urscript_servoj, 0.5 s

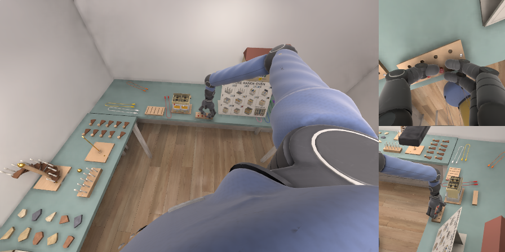R joints 80 52 -120 75 -52 3 -95, 759 -574 25, -1 0 -100, -86 -50 1, 10, tips 0 -17 159, 15 16 160, -15 15 160. Torso joints 927. Base. Camera 123 -46 935, 53 -29 -80, -49 -87 0
servoj([1.3912, 0.9153, -2.0862, 1.3051, -0.9103, 0.0511, -1.6602])
rq_move(239)
set_thumb([0.000, -0.017, 0.159])
set_index([0.015, 0.016, 0.160])
set_middle([-0.015, 0.015, 0.160])
set_torso([0.927])
set_base([0.000, 0.000, 0.0000])

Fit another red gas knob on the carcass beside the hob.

rq_move(252)
set_thumb([0.000, -0.014, 0.158])
set_index([0.015, 0.009, 0.160])
set_middle([-0.015, 0.012, 0.160])
set_base([0.000, 0.000, -0.0001])
